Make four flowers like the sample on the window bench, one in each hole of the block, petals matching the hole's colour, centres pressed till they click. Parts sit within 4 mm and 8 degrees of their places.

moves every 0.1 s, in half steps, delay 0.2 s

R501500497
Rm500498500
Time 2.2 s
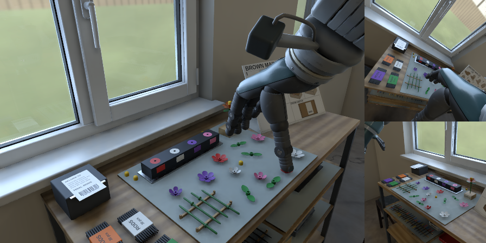C524 R523547337500600499455501589096t515488623i521606624m504606625r487607622l472604602e588487378

Ri498500500m500481499r500489501l500498501
Ri496500500m500456485r500458494l502476507
Ri495500500m502445462r502437467l506446496
Rm502459456r503449447l507439468
Ri498500500m502482469r502476456l505461455
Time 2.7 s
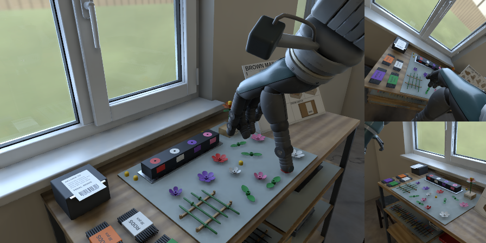C524 R523547337500600499455501589080t515488623i517606624m504562610r488563614l474577609e588487378

Rr501496479l501489465
Rm500499493l500501483
Rr500500498
Rr500501496l501500497 B504504500
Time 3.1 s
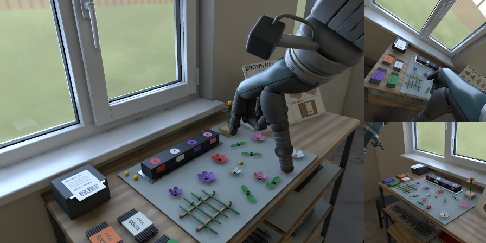C524 R523547337500600499455501589072t515488623i516605624m506544578r490539570l478539563e588487378

B513513500
Rr500500498 B523524500
Rr500500499 B528529499
B525526499
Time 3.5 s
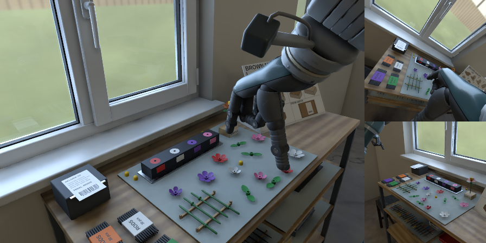C524 R519546339500600499455500589072t515488623i516605624m506544575r490540567l479539560e582487380

B515515500
hold
hold
hold
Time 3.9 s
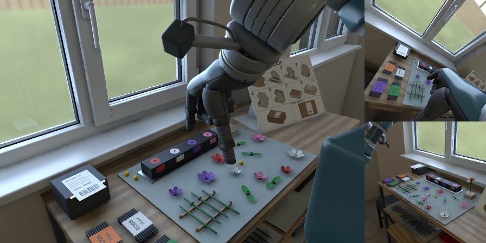C524 R506547343501600499455501589072t515488623i516605624m506544575r490540566l479539560e572487383

hold
hold
hold
hold
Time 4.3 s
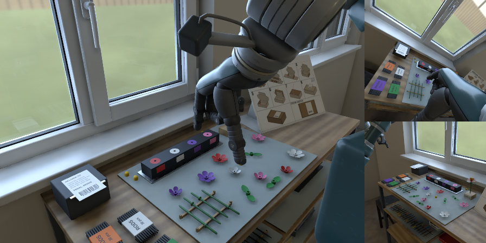C524 R508547342500600499455501589072t515488623i516605624m506544575r490540566l479539560e573487383

hold
hold
hold
R500486500498496501500t500504501i500497501e517488496
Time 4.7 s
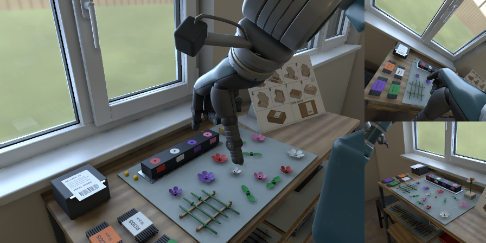C524 R508547342500600499455501589072t515488623i516605624m506544575r490540566l479539560e573487383

R499470503497490499500t500509501i500491501e534480497
R499448510494480502500t500511501i500489501e545490514
R496440524491472501500t500513500i500488500e544512538
R491460546489466502500t500512500i500487500e543534563
R487492561488464503500t500513500i500487500
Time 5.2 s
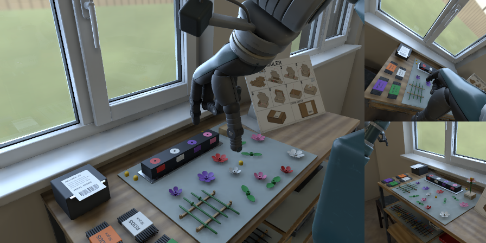C524 R508539344500600496446503584056t515498624i516595625m506544575r490540566l479539560e581486386

R485520562488464503500t500514500i500487500
R487538558488464503500t500513500i500488500
R489550553489464502500t500510500i500488500e521592574
R487554551489464502500t500509500i500489500
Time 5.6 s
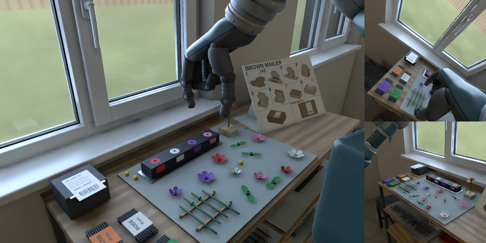C524 R505539356500599488427509567032t515514624i516579625m506544575r490540566l479539560e588499401

R487558546488462503500t500508500i500489500
R488560544487462501500t500509500i499496500
R489562543487464501500t500508500i500496500
R488562541489464502500t500504500i500497500
